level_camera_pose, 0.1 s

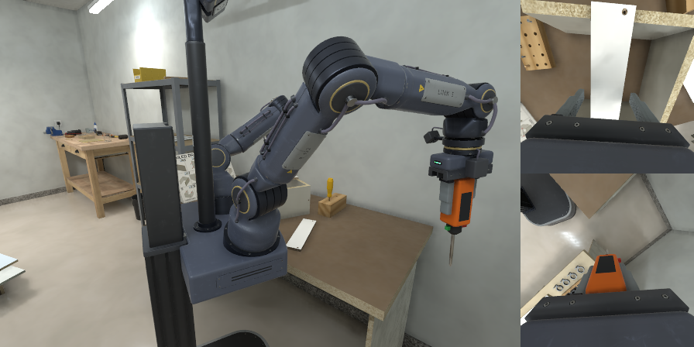R 429 233 537, 8 100 -2, 98 -8 20, 42. L 67 397 1390, 1 100 0, 36 0 -93, 84. Base. Camera 597, 0 27 96, 100 1 0
R607558384508600498598492520042 L517599597501600500536500407084 B500500500

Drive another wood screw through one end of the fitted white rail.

R607554384508600498598492521032 L516589597501600502519502402084
